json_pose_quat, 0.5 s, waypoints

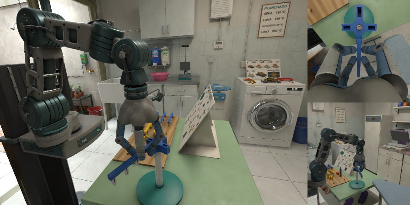R 524 -171 210, 0 1 -100, 37 -93 -1, 24, tips 0 -21 157, 23 0 157, 0 22 158, -22 0 157. Base. Camera 676 -520 471, -28 91 -30, 96 28 -5
{"arm": {"position": [0.524, -0.171, 0.210], "rotation": [0.003, -0.982, -0.189, -0.001], "gripper": 0.024, "thumb": [0.000, -0.021, 0.157], "index": [0.023, 0.000, 0.157], "middle": [0.000, 0.022, 0.158], "ring": [-0.022, 0.000, 0.157]}, "base": [0.000, 0.000, 0.000]}

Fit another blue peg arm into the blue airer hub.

{"arm": {"position": [0.514, -0.123, 0.256], "rotation": [0.003, -0.979, -0.203, -0.002], "gripper": 0.036, "thumb": [0.000, -0.027, 0.157], "index": [0.027, 0.000, 0.157], "middle": [0.000, 0.027, 0.158], "ring": [-0.027, 0.000, 0.157]}}
